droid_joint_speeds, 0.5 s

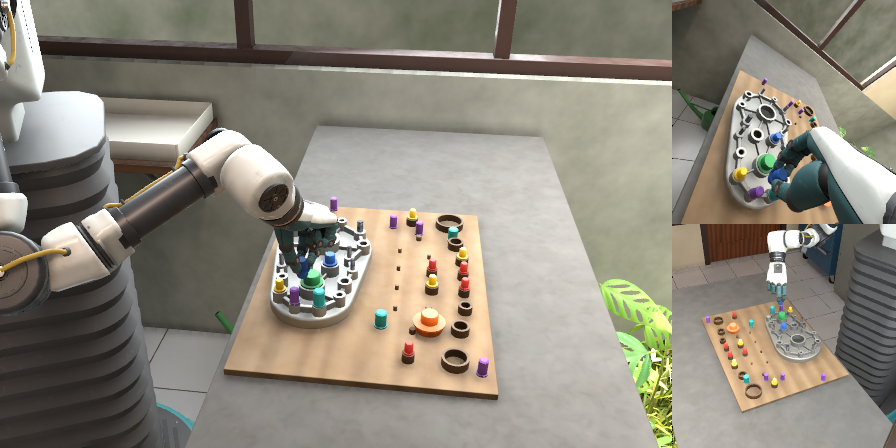R joints -2 37 119 56 -74 -24, 415 -280 123, 4 4 -100, 74 67 6, 9, tips 15 34 124, 24 58 125, 6 58 125, -10 41 58, -21 40 53. Torso joints 418. Base. Camera 205 -1111 687, 26 82 -50, 95 -30 0

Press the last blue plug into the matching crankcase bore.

[0.22, -0.85, -0.17, -0.68, -0.33, -0.30, 1.00, 0.000, 0.000, 0.000, 0.000, 0.000, 0.000, 0.000, 0.000, 0.000, -0.001, 0.004, -0.005, -0.001, 0.003, -0.005, 0.000, 0.000, 0.000, 0.000]
